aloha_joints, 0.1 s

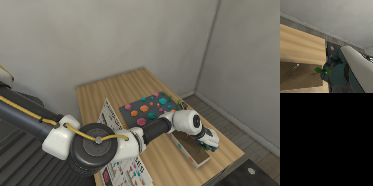R joints -6 59 61 31 -45 60, 303 -765 131, 1 -1 -100, 38 -92 1, 1, tips 15 36 124, 16 59 126, 6 44 72, -9 41 64, -22 39 58. Torso joints 449. Base. Camera -77 -642 697, 71 31 -63, 36 -93 -5
[-0.105, 1.037, 1.057, 0.546, -0.786, 1.048, 0.01, 0.015, 0.036, 0.124, 0.016, 0.059, 0.126, 0.006, 0.044, 0.072, -0.009, 0.041, 0.064, -0.022, 0.039, 0.058, 0.449, 0.000, 0.000, 0.000]

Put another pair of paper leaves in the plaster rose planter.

[-0.090, 1.020, 1.039, 0.529, -0.778, 1.039, 0.00, 0.015, 0.038, 0.124, 0.016, 0.056, 0.125, 0.006, 0.044, 0.072, -0.010, 0.041, 0.064, -0.021, 0.039, 0.058, 0.449, 0.000, 0.000, 0.000]
